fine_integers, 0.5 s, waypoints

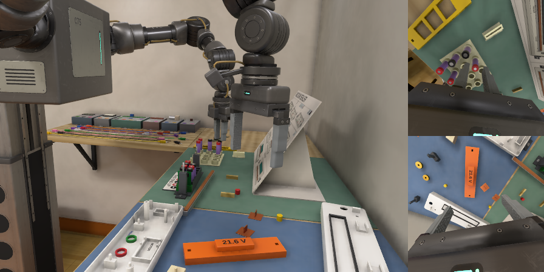R 571 -321 193, 0 -1 -100, -50 86 -1, 110. L 520 243 86, 0 0 -100, 60 -80 0, 30. Camera 494 -833 337, -3 97 -23, 100 4 3
57062,-32052,19287,-8211,30313,-90,11000,52030,24278,8638,29792,9884,24,2954

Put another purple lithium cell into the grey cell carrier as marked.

57045,-32078,19287,-8211,30313,-87,11000,51937,24171,6328,29795,9912,51,2954
